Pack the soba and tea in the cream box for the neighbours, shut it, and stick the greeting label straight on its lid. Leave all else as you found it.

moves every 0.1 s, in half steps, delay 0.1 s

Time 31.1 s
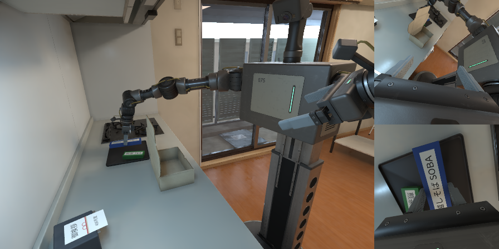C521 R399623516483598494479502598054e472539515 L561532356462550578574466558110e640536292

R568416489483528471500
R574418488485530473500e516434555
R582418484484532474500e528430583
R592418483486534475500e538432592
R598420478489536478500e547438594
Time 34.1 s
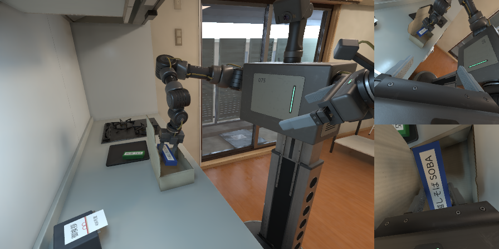C521 R470612454469594511591526533054e472512491 L561532356462550578574466558110e640536292

R483556496
R483554493
R486552495
R492548497
R496542499
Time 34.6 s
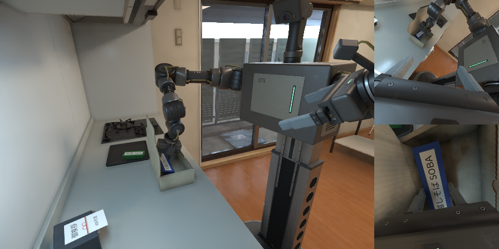C521 R466626453469594511591526533054e471522489 L561532356462550578574466558110e640536292

R498538499
R498530499
R500524500500502500508
R500512500
hold
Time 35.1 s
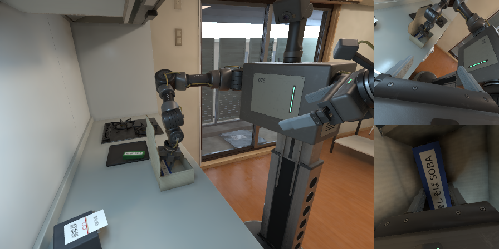C521 R466634452469594512591526532061e471530488 L561532356462550578574466558110e640536292

hold
hold
hold
R506478502e501478503 Le502500501
R512452504e501456506
R515428506
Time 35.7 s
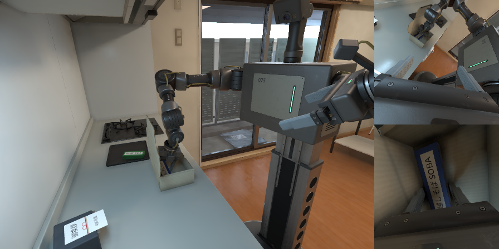C521 R466633452469594512591526532062e471529488 L561532356462550578574466558110e640536292

R516416509500500500500
R517410514498496499500
R514410525498490499500
R509416550497480501500
R503426573496470499500e518446617
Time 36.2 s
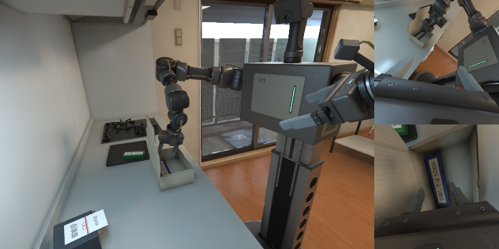C521 R470613455469595509590526535062e472513495 L561532355462550578574466558110e640536292

R496432587496464499500
R489436590494462501500
R480440591496462502500
R470442589497462505506
R458446585498462506500
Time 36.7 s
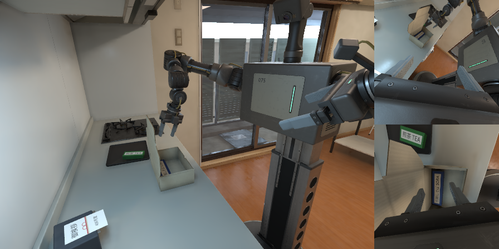C521 R468595476467594496576529559062e480505532 L561532356462550578574466558110e640536292

R447450583499462509500
R434460581500462510500
R421472574503462509500
R410490566506462509500
R403506552509462508500e517518521
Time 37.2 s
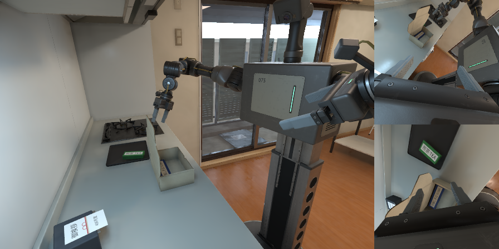C521 R454584496465592484551534579068e497516563 L561532356462550578574466558110e640536292

R402530536511462508500e495506497
R405548521514462505500e474504475
R415570507514462500500
R424584494517464497500
R439594479516466494500
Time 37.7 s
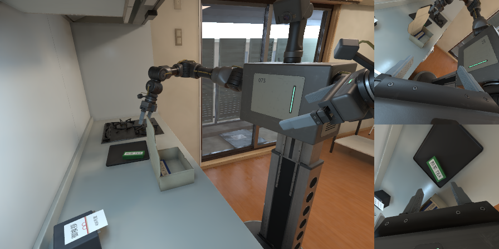C521 R431592505467592480522527594068e495519561 L561532356461550578574467558110e640536292

R452598474516466491500
R468586473513472492500
R480568476510480492500e460532438
R490542483506488495500
R497524491
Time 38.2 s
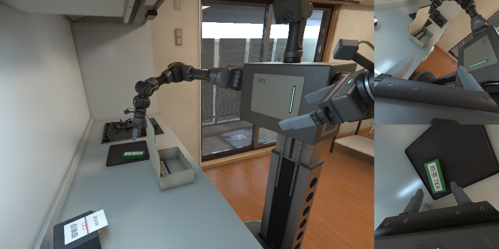C521 R420613500478596485499516599068e482523544 L561532356462550578574466558110e640535292

hold
R501502498500498500500
hold
hold
R496524495
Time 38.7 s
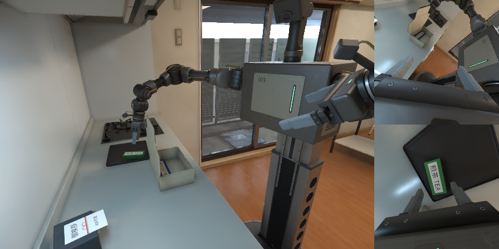C521 R419616499480597485496515599068e480525541 L561532356462550578574466558110e640535292

R491548492
R490564490
R487562491502500501500
R489558492
R491552492500500500497
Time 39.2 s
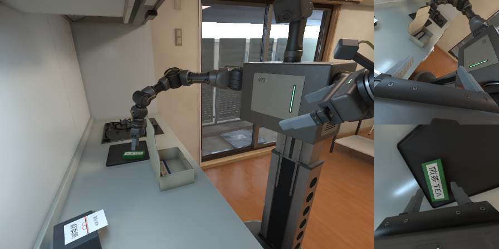C521 R417627497480597485496514599068e478531536 L561532356462550578574466558110e640535292

R493542493
R493532495500500500497
hold
R500506500
hold
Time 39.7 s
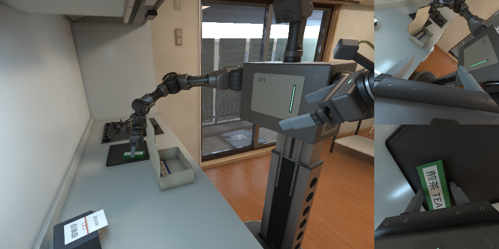C521 R415636496480597486496514599064e476537531 L561532356462550578574466558110e640535292

R500500500499500502497
hold
R500500500500500500497
hold
R500498500500500500497
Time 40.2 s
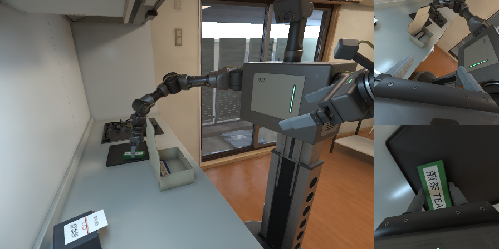C521 R415636496480597485496514599058e476537531 L561532356462550578574466558110e640535292

hold
R500498500500500500497
hold
R500500500500500500497
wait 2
R500476500
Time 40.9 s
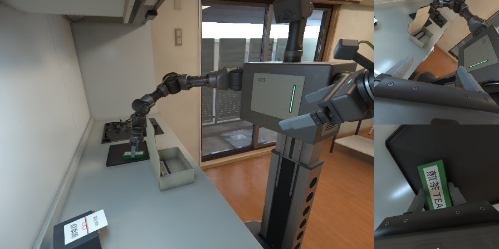C521 R415636496480597485496514599055e476537531 L561532356462550578574466558110e640535292

R502452501
R504426505500504500500
R510416517498510499500e515448535
R522410532495522497500
R536416547493532495500
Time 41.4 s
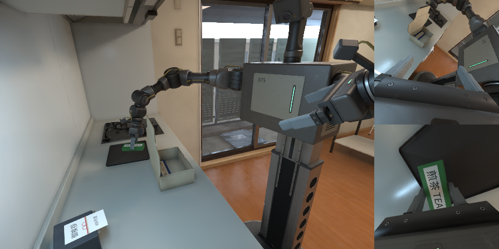C521 R417622498479597485500515599055e478529536 L561532356462550578574466558110e640535292

R554422552493538495500
R569430551495538497500
R586440538497538498500
R598452524500538500500
R604466504502538501500
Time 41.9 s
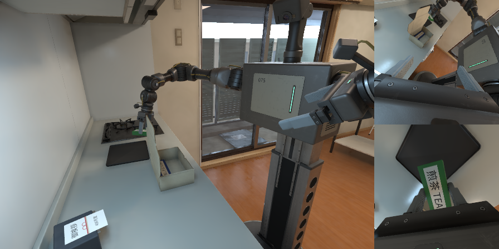C521 R432604509477597488531519593055e490523556 L561532356462550578574466558110e640535292

R607478487503538499500
R603492467505538496500e496486495
R599502449508538496500e469474461
R590510431509538494500e445458425
R579518421508538491500e432452392
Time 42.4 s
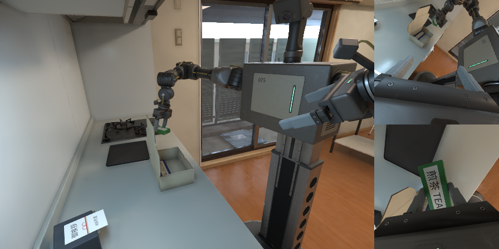C521 R458601502475597499560516579055e493521559 L561532356462550578574467558110e640535292

R569522411510536490500e426444361
R560524407510536490500e432458343
R551526402511536488500e441474340
R545528400509536487500e455494344
R536528396507534486500e469502352
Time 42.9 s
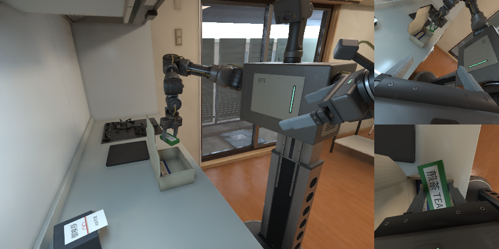C521 R473607480485598514582504557055e477510526 L561532356462550578574466558110e640536292

R532526398507534486500e483496359
R523522414506528487500e495496382
R516516435507520490500
R509508460503512495500
R504504481499506497500
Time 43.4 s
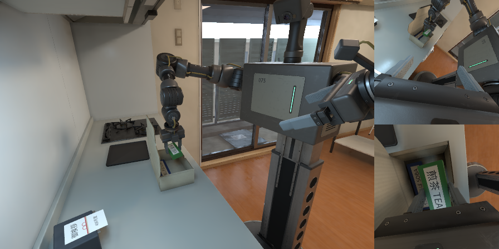C521 R479612459500597523593492536055e473510495 L561532355462550578574466558110e640536292

R502502494
hold
R500500500500500500500
hold
hold
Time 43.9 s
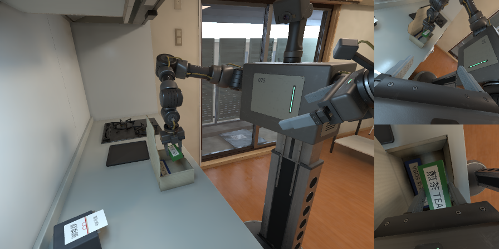C521 R479613457501598522594492534055e473511492 L561532356462550578574466558110e640536292

R502520504
R507542507500502500500
R509556508
R507556507
R507554505
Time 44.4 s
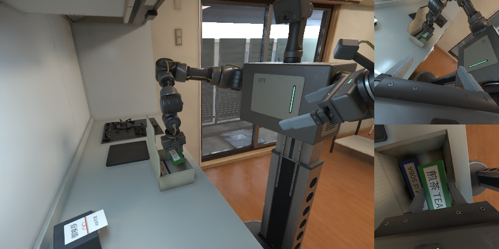C521 R480621458501597522594491533055e472516491 L561532356462550578574466558110e640536292

R505548503
R502542501
R502538501
R502532501
R500524500500502500505
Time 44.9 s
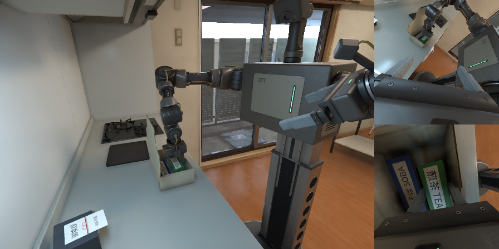C521 R481632459501597522594491533055e471526489 L561532356462550578574466558110e640536292

R500512500
R500504500500500500500
hold
hold
hold
R498474499e502474497
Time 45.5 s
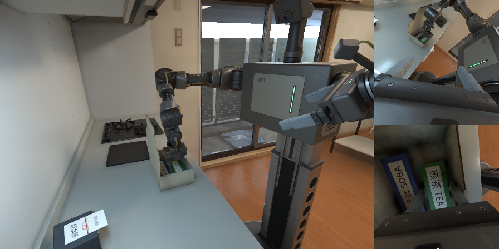C521 R481635459501597523594491533060e471528489 L561532356462550578574466558110e640536292

R496446499
R494420498
R494408498500500500491
R493402500498498503500
R491408503494496508476
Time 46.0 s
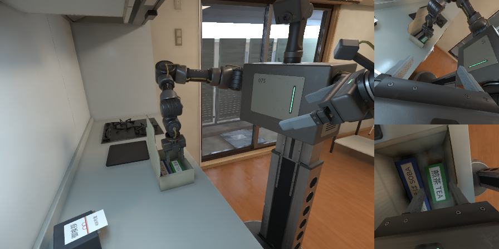C521 R480621459501598522594492533057e472517491 L561532356462550578574466558110e640536292

R490424508490496515500
R490442510487494518492e511452540
R493466510490496515500
R495482504494498508500
hold
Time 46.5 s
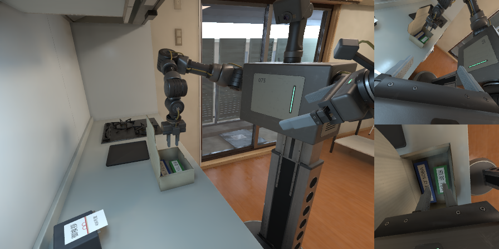C521 R478604460489598514593505537029e474504501 L561532356462550578574466558110e640535292

hold
R500500500
hold
hold
hold
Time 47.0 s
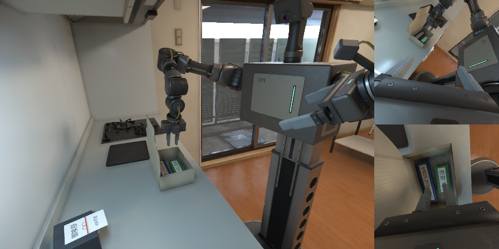C521 R478603460488598513593506537029e474504501 L561532356462550578574466558110e640536292

B500500499
B500500489
B500500471
R499502504 L498500503 B500500456
B500500454
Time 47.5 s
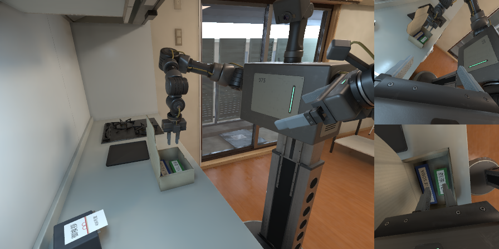C521 R478603465488598514594506533029e476504506 L558532357464549579576466555110e634536291

R498502506 B500500463
B500500481
R503496495 B494500495
R504496491 L506500492 B480500502
R505496496 B465500502
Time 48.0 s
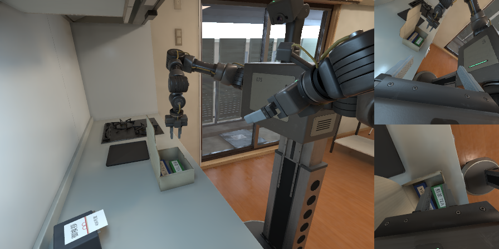C521 R481603481490598515597506523029e484504522 L547532365474550583582466546110e617536290

L514494507 B453500500
B447500499
B445500500
B450500500
B458500500
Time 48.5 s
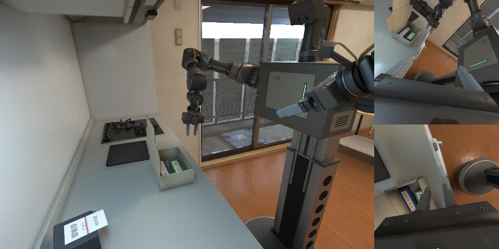C521 R505603490490598515597507523029e507504530 L572531374473550582582467547110e640535299

B472500500
B488500500
hold
hold
hold
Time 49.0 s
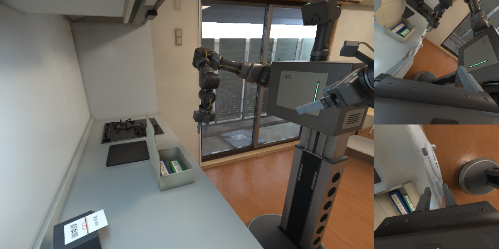C521 R517603494490598515597507523029e519504535 L584532379473550582582467547110e653535304

hold
hold
hold
hold
hold
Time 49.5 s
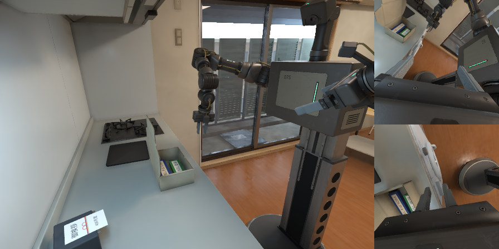C521 R517603494490598515597506523029e519504535 L584532378473550583582467547110e652535304

hold
hold
R492490497497498505500 L477506508502484494500
R479480492492496511500 L448514515505468489500
R466472489489494516500 L427518520507456486500
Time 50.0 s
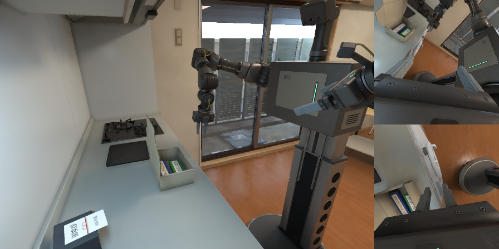C521 R516602494489598514597507524029e519504535 L582532379471550582580465549110e652536304

R462468488489492516500 L424518518506454485500
R459462489487490518500 L425518516506454485500
R459458489485490519500 L428520513507454486500
R460454487485492519500 L429520511510452485500
R462456488486492517489 L430520510510452485500
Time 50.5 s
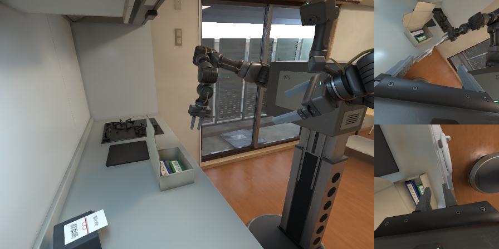C521 R506594491474597503593524528029e521500543 L564537383449551570551453572110e640539305

R465460490489492516500 L431520508507452486500
R470464491490492515479 L431520505509452487489
R474468492491494513500 L432518504509452487500e440478517
R476470493490496510489e512490521 L434520500511452488476e447460517
R474468492489494512500 L433520498511452488500e449450518
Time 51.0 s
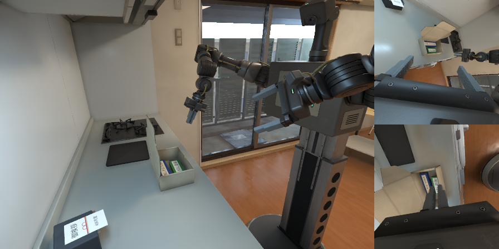C521 R498584488462592491587539531007e525498550 L547542385431553550513442580109e625538309

R470462491490494515500 L435520496511454488490e448444522
R466458489489492516500 L434522493512454489500e448444525
R461454485487492518500 L435522492512452489500e445442530
R460452484485492519500 L435526492514452490500e442452535
R458450483485490519500 L434526490516454491500e440454541
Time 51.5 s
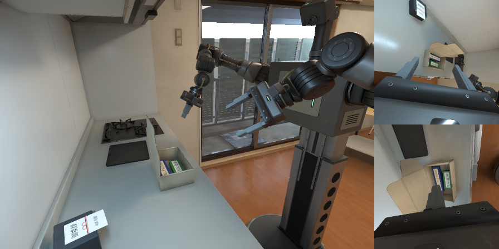C521 R490575485452585480579552532000e528497556 L530548384422557526476434572085e612525315

R457454482486490520500 L434530490517454493500e445460540
R458456480486492520500 L432530489520454492500e445464544
R457458478486492520500 L432534489522456493500e446472546
R458462473486492520500 L431534491522458493500
R456466472486492520500 L428538491526458494500
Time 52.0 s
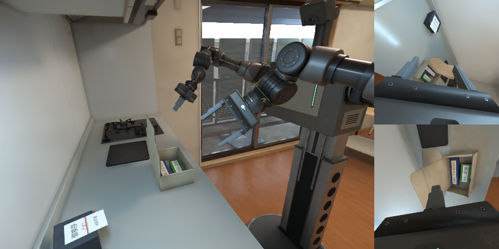C521 R480563481441573466567568530000e530499563 L514555382420560504448428545085e598516325

R456468469485492521500 L426544495529460493500
R455474466485492521500 L422546500531462494500
R456478465487492522500 L422548504532464496500
R456482462488492521500 L421550508534466497500
R455486459490492522500e487526491 L419554512538466497500
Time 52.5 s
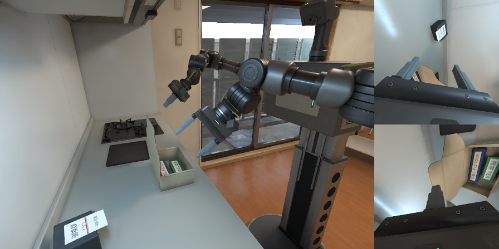C521 R469556473432558454552582525000e529505564 L495565381424565493435424507085e585522336

R455492456490492522500e485528487 L417556518540470499500
R456500455490492522500e483534483 L415558521541472497500
R459508454491494520500e478538475 L414560526541474497500
R462510454491494520500e479538474 L412558529541478497500
R466512457492494519500 L416556529533484498500
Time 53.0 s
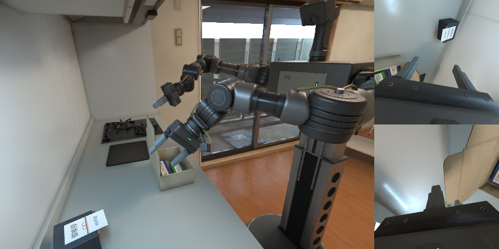C521 R458555462426541446535591521000e525512560 L474579385428569496436431465085e574533350

R472514463494496515500 L424550525523490499500
R479510471496496512500 L434540522512496501500
R484508477496498509500 L447532517
R492506487498498506500 L467520509
R496502492 L484510506
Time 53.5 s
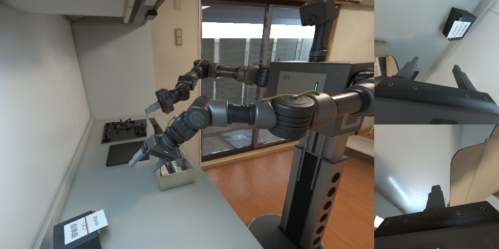C521 R450558453424529442523596517000e521519554 L456591391429570502439440449085e565539372

hold
L498500499
hold
hold
hold
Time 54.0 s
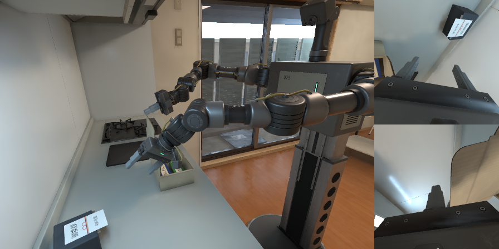C521 R450558452424528441522596517000e520520553 L454592391428570502439439449085e564539376

hold
R495514494
R489528488
R497534491
R510526500497500501500 L500500500
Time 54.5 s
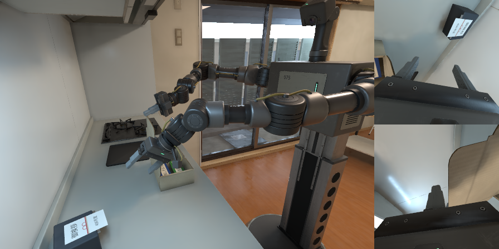C521 R449561451424528441522596517000e519522552 L454592391428570502439439449085e564539376

R524514507
R534504511
R537504513e508496520
R535506512
R534510511
